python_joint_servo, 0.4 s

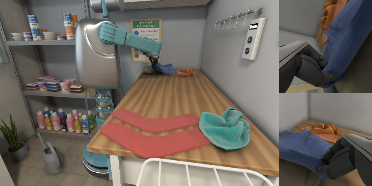R joints 81 -8 -90 91 25 -91 134, 478 169 952, 23 48 -85, 90 -43 0, 2, tips 16 30 125, 21 48 125, 3 47 126. L joints 69 64 -65 109 44 -64 16, 562 351 951, 18 38 -91, -90 43 0, 3, tips 15 -30 125, 21 -47 125, 5 -48 126. Torso joints 294. Base. Camera 18 -1079 1163, 23 91 -36, 97 -25 -2
right.servo_j([1.405, -0.137, -1.575, 1.597, 0.442, -1.589, 2.334])
right.gripper.move(0.002)
right.move_thumb(0.016, 0.030, 0.125)
right.move_index(0.021, 0.048, 0.125)
right.move_middle(0.003, 0.047, 0.126)
left.servo_j([1.204, 1.108, -1.137, 1.899, 0.767, -1.114, 0.275])
left.gripper.move(0.003)
left.move_thumb(0.015, -0.030, 0.125)
left.move_index(0.021, -0.047, 0.125)
left.move_middle(0.005, -0.048, 0.126)
torso.move(0.294)
base.move(0.000, 0.000, 0.000)

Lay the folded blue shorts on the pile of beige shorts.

right.servo_j([1.391, -0.142, -1.578, 1.608, 0.437, -1.590, 2.343])
right.gripper.move(0.000)
right.move_thumb(0.020, 0.070, 0.107)
right.move_index(0.018, 0.024, 0.112)
right.move_middle(0.006, 0.035, 0.118)
left.servo_j([1.192, 1.127, -1.140, 1.922, 0.755, -1.122, 0.285])
left.gripper.move(0.000)
left.move_thumb(0.020, -0.070, 0.107)
left.move_index(0.018, -0.023, 0.112)
left.move_middle(0.005, -0.034, 0.117)
